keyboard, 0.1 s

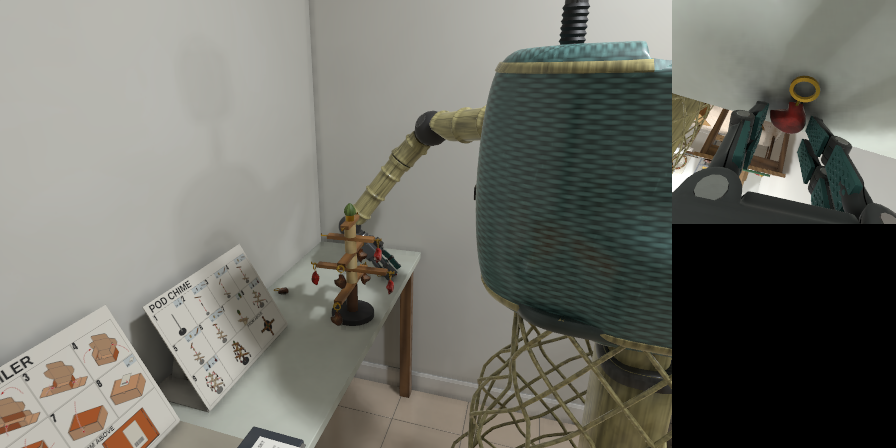R 183 771 1661, 66 70 -25, 35 1 94, 47. Base. Camera 803, -1 33 94, 100 4 0

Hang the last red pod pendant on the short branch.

> x11
